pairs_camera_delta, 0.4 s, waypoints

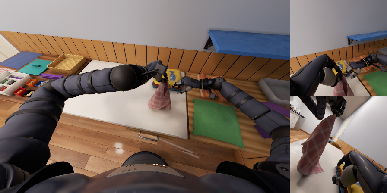R 200 -43 628, -55 40 73, -76 -60 -25, 21, tips 15 22 124, 15 72 125, 7 44 74, -10 40 66, -21 39 60. L 90 -78 431, 60 36 71, -19 93 -32, 0, tips 15 -40 123, 17 -53 125, 6 -45 63, -10 -43 56, -22 -42 51. Base. Head 0 53. Camera 1376, 0 -60 -80

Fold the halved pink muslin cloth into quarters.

R: position x=+0 y=+0 z=+0 grip=-1 thumb thumb_x=+0 thumb_y=+0 thumb_z=+0 index index_x=+0 index_y=+0 index_z=+0 middle middle_x=+0 middle_y=+0 middle_z=+0 ring ring_x=+0 ring_y=+0 ring_z=+0 little little_x=+1 little_y=+0 little_z=-1 | L: position x=+1 y=-7 z=-9 rotation rx=-1.8 ry=-0.8 rz=-1.9 grip=+1 thumb thumb_x=+1 thumb_y=-10 thumb_z=-4 index index_x=+2 index_y=+12 index_z=-5 middle middle_x=+0 middle_y=+1 middle_z=+0 ring ring_x=+0 ring_y=+0 ring_z=+0 little little_x=+0 little_y=+0 little_z=+0
